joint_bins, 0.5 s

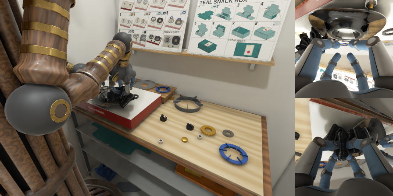R joints 6 -35 6 141 16 -90 -44, 347 -243 1015, 31 17 -93, 75 56 35, 16, tips 0 -21 176, 18 -1 175, -4 15 174, -22 -4 177. L joints 3 -27 -23 124 23 -63 -86, 419 -80 1010, 40 -62 -67, 25 78 -57, 40, tips 0 32 177, 28 0 177, 0 -27 177, -27 0 178. Torso joints 615. Base. Camera -374 -473 1362, 88 11 -47, 12 -99 -1

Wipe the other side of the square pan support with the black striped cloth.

121 151 105 106 99 104 159 2 128 128 128 128 128 128 128 128 128 128 128 128 124 119 130 115 130 165 114 28 128 121 127 125 128 127 128 131 127 131 128 127 128 128 128 128
